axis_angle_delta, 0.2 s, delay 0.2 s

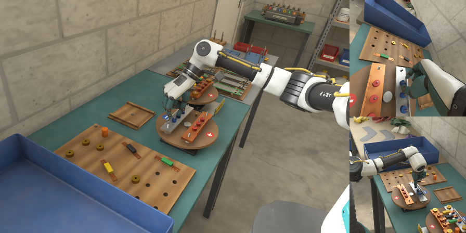R 422 -493 101, 0 0 -100, 61 79 0, 10, tips 15 30 124, 15 65 125, 6 44 73, -10 40 66, -22 39 60. Base. Camera 252 235 598, 19 -81 -56, -95 -30 12

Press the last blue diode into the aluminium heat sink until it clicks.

position: 0.0 0.2 -0.4; gripper: 0.2; thumb: -0.1 0.4 0.0; index: 0.0 -0.6 0.0; middle: 0.0 0.0 0.1; ring: 0.0 0.0 0.0; little: 0.0 0.0 0.0
base: 0.0 0.0 0.0
